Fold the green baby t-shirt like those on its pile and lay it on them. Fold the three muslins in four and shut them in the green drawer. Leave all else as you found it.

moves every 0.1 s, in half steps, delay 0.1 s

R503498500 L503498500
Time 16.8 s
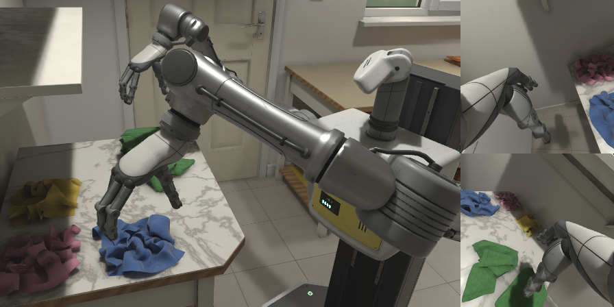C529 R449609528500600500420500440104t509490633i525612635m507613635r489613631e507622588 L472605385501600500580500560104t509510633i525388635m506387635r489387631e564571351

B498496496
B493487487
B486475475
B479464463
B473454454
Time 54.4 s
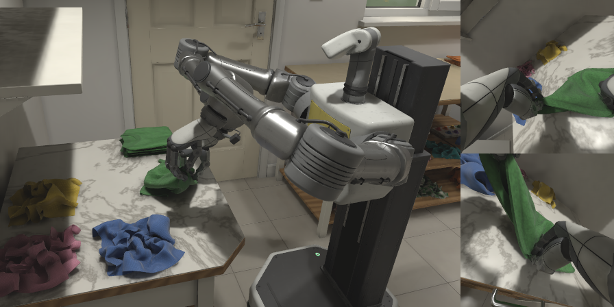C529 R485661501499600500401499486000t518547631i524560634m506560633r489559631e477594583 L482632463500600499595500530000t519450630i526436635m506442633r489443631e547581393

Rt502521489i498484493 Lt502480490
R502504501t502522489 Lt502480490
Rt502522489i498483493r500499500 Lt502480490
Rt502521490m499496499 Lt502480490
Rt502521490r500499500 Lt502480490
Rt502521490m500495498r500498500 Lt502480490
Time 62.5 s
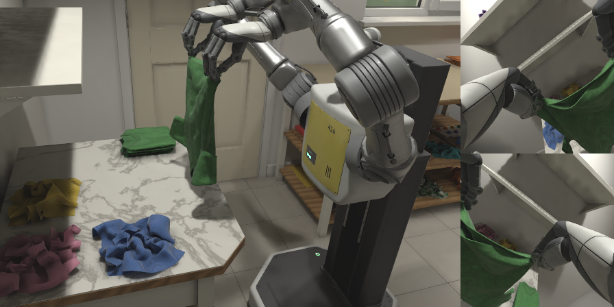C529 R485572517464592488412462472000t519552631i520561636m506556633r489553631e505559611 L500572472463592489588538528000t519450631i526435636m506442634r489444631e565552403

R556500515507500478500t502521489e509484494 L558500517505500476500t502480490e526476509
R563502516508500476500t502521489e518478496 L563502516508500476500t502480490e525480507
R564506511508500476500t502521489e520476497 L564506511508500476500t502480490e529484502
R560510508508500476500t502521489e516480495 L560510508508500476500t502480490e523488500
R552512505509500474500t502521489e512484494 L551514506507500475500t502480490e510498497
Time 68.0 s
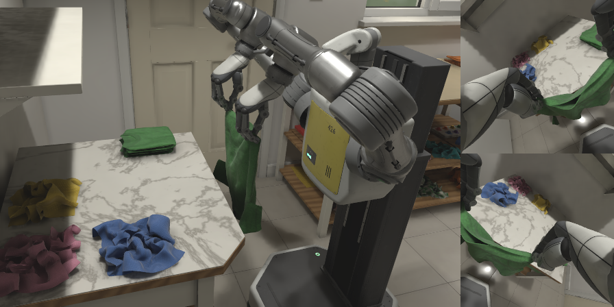C529 R509611521514599505406515470000t519552631i520561636m506555633r489553631e501562609 L524611475513599504594486530000t519450631i525436636m507443634r489446631e563559397

R466522489499500502500t502521489 L467522490t502478488
R463524489t502521489 L464524488t502478489
R462526491t502521489 L463526486t502478489
R462526491t502521489 L463526486500500500500t502478489
R461524488t502521489 L463524489t502478488
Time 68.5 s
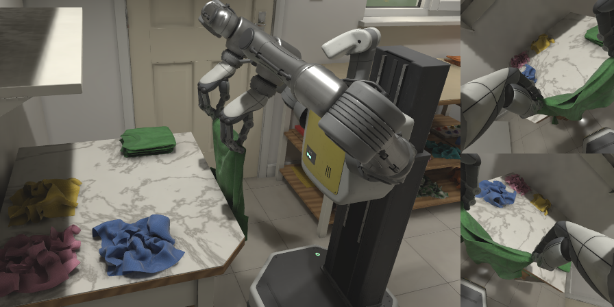C529 R499618518514599504406514470000t519552631i520561636m506555633r489553631e497567609 L514618472513599505594486530000t519450631i525436636m507443634r489446631e559564395

R461524488t502521489e488514496 L464524488t502478488
R463526489t502521489 L463526486t502478488
R463526489t502521489 L463526486500500500500t502478489e487518497
R462526491t502521489 L463526489t502478489
R462528491500500500500t502521489 L463526489500500500500t502478489
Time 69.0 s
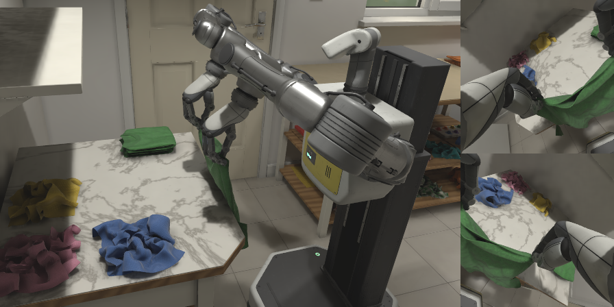C529 R489624515514599504406514470000t519552631i520561636m506555633r489553631e494571607 L504625469514599504594485530000t519450631i525436636m507443634r489446631e555569394

R462528491t502521489 L462528491t502478488
R462526491500500497500t502521489 L462528491501500498500t502478488
R462526491t502521489 L462528491t502478488
R463526492t502521489 L462526491t502478489
R462526491500500500500t502521489 L460526492500500500500t502478489
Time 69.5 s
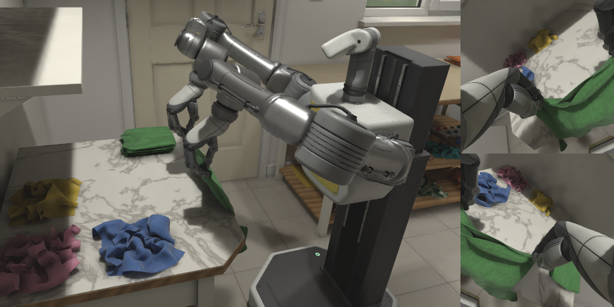C529 R478632513515599505406516470000t519552631i520561636m506555633r489553631e490576606 L493632466516599505594483530000t519450631i525436636m507443634r489446631e551574394

R460524492t502521489 L462524494t502478489
R459524491501500498500t502521489 L460524492501500498500t502478488
R459522491t502521489 L459522491t502478488
R459520491501500498500t502521489 L459522491501500498500t502478488
R458520493500500497500t502521489e490514487 L459518491501500498500t502478489
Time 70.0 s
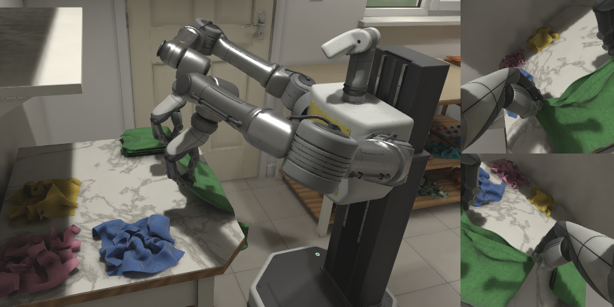C529 R467639511517598506406518470000t519552631i520561636m506555633r489553631e487582603 L482639464518598506594481530000t519450631i525436636m507443634r489446631e545580395

R458518493500500497500t502521489 L458518493501500498500t502478489
R458516493t502521489 L456518492501500498500t502478488
R455516493501500498500t502521489 L455518493501500498500t502478488e477512517
R455518493t502521489 L455518493500500497500t502478488e477514517
R455516493500500497500t502521489 L455514493501500498500t502477488
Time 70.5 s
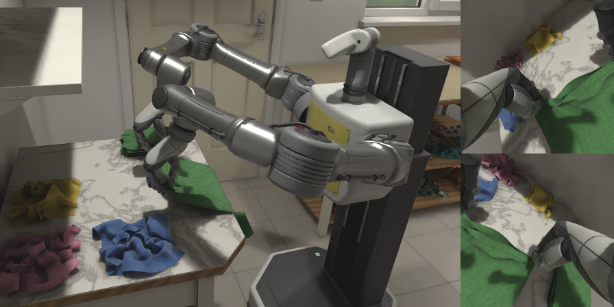C529 R455644509520598507407521470000t519552631i520561636m506555633r489553631e484585600 L471644462521598506593478530000t519450631i525436636m507443634r489446631e540584398

R456514492500500497500t502521489 L456516492501500498500t502477489
R456514492502502497500t502521489 L456514492501500498500t502477489
R455514493501502498500t502521489 L456514492501500498500t502478488
R453512492501500498500t502521489 L454512490502500497500t502477488
R453512492500500497500t502521489 L454512490501500496500t502477488
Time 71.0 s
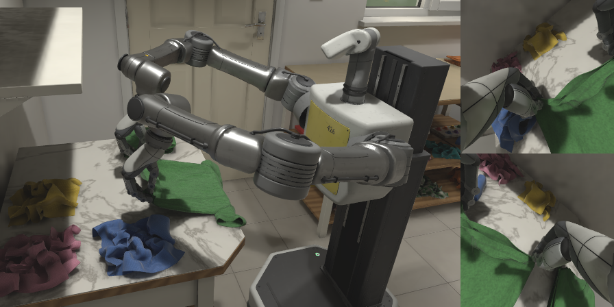C529 R443648507523597507408524471000t519552631i520561636m506555633r489553631e481590595 L458648460524597508592475529000t519450631i525436636m507443635r489446631e534589403

R454512490501500496500t502521489 L455512493501500496500t502477488
R454510490501500496500t502521489 L453512492t502477488
R456508489502500497500t502521489 L454510490501498498500t502477488
R456508492501500498500t502521489 L457510490502498497500t502477488
R460508492501500498500t502521489 L462508491502500497500t502477488
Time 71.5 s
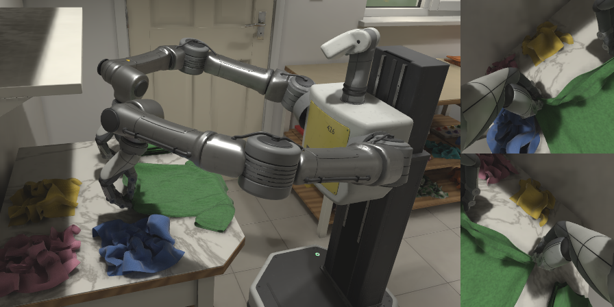C529 R431651504528596509409529471000t519552631i520561636m506555633r489553631e478594587 L446651458528596509591471530000t519450631i525436636m507443635r489446631e528594409

R469506494501500498500t502521489 L468506493t502477488
R479502494t502521489 L478502496500500500500t502477488
R490500497500500500500t502521489 L490500497t502477488
Rt502521489 L497498500t502477488
Rt502521489 Lt502477488
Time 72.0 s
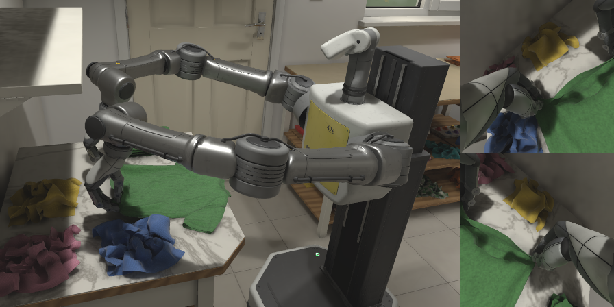C529 R424653503529595509409531471000t519552631i520561636m506555633r489553631e476597582 L439653457530595510590469529000t519450631i525436636m507443635r489446631e523597415

R503498500t502521489 Lt502477488
Rt502521489 Lt502477488
Rt502521489 Lt502477488
Rt502521489 Lt502477488
Rt502521489 Lt502477488
Rt502521489 Lt502477488
R500498500t502521489 L501500498t502477488
R497500500t502521489 L498500499t502477488
R490504503t502521489 L494504498501500498500t502477488
R482510504501500498500t502521489 L487508497t502477488
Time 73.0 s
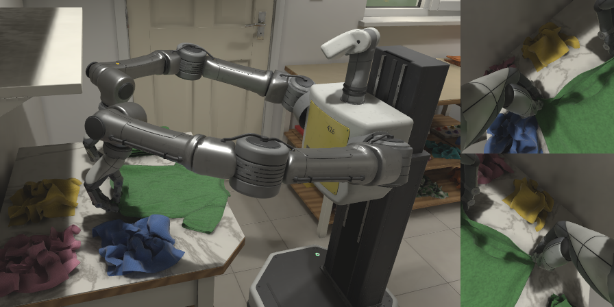C529 R424653503529595509409531471000t519552631i520561636m506555633r489553631e476597581 L439653457529595509591469529000t519450631i525436636m507443635r489446631e523597415

R472514507t502521489 L480514497500500497500t502477488
R467518507500500497500t502521489 L475518496500500497500t502477488
R466518509500500497500t502521489 L474518495t502477488
R468516508501500498500t502521489 L475516496501500498500t502477488
R475512506t502521489 L481512498t502477488
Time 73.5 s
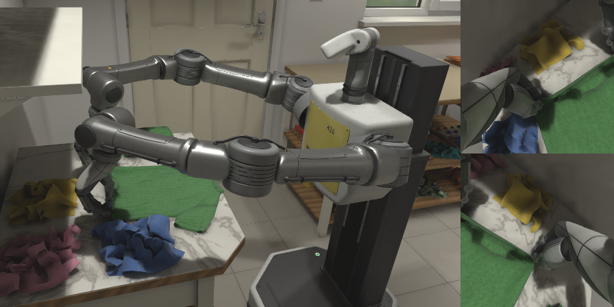C529 R416657505532594510410533471000t519552631i520561636m506555633r489553631e475601578 L433657456532594510590467529000t519450631i525436636m507443635r489446631e520601421

R484508505500500500500t502521489 L490508497t502477488
R492504501t502521489 L496504499500500500500t502477488
Rt502521489 Lt502477488
Rt502521489 Lt502477488
Rt502521489 Lt502477488
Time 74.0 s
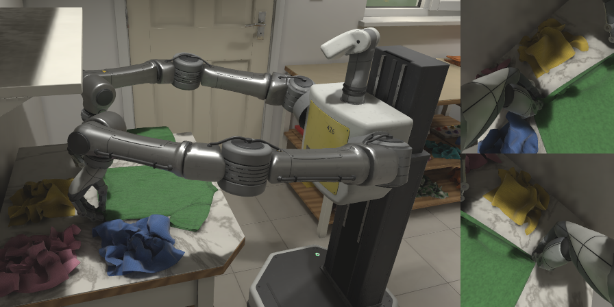C529 R412659506532594510410534471000t519552631i520561636m506555633r489553631e475603575 L430659456533594511589465529000t519450631i525436636m507443635r489446631e517603425

Rt502521489 Lt502477488
Rt502521489 Lt502477488
Rt502521489 Lt502477488
Rt502521489 Lt502477488
Rt502521489 Lt502477488
Rt502521489 Lt502479489
Rt502521489 Lt500489495i498515495m500504498r500497500
Rt502521489 Lt499503501i499507498m500498500r500494500
Rt502521489 Lt498510503i500503499m500496501r500492500
Rt502521489 Lt498512503m500495501
Rt502521489 Lt498510502i500502499m500496501
